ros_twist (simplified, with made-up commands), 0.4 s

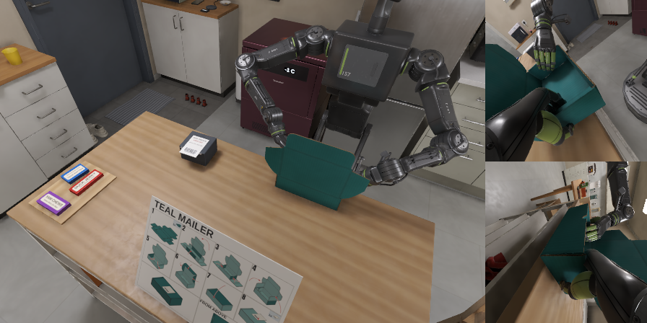R 503 -123 874, 63 5 -77, 0 100 7, 5, tips 15 43 124, 20 62 124, 4 63 124, -12 65 121, -27 76 109. L 497 119 875, -1 0 -100, -4 100 0, 25, tips 15 -33 123, 21 -73 125, 4 -73 124, -12 -73 121, -27 -76 109. Base. Camera 1264 99 1702, -62 -33 -71, -50 87 3

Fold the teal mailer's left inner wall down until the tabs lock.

right_twist: {linear: {x: 0.000, y: 0.000, z: 0.000}, angular: {x: 0.00, y: 0.00, z: 0.00}}
right_gripper: {position: 0.000}
right_thumb: {thumb_x: 0.000, thumb_y: 0.000, thumb_z: 0.000}
right_index: {index_x: 0.000, index_y: 0.000, index_z: 0.000}
right_middle: {middle_x: 0.000, middle_y: -0.003, middle_z: -0.002}
right_ring: {ring_x: 0.000, ring_y: 0.000, ring_z: 0.000}
right_little: {little_x: 0.000, little_y: 0.000, little_z: 0.000}
left_twist: {linear: {x: -0.001, y: 0.010, z: -0.002}, angular: {x: 0.00, y: 0.00, z: 0.00}}
left_gripper: {position: 0.008}
left_thumb: {thumb_x: 0.000, thumb_y: -0.013, thumb_z: -0.007}
left_index: {index_x: 0.001, index_y: 0.010, index_z: -0.004}
left_middle: {middle_x: 0.000, middle_y: 0.009, middle_z: -0.002}
left_ring: {ring_x: 0.000, ring_y: 0.010, ring_z: -0.002}
left_little: {little_x: 0.000, little_y: 0.004, little_z: 0.000}
cmd_vel: {linear: {x: 0.000, y: 0.000}, angular: {z: 0.000}}
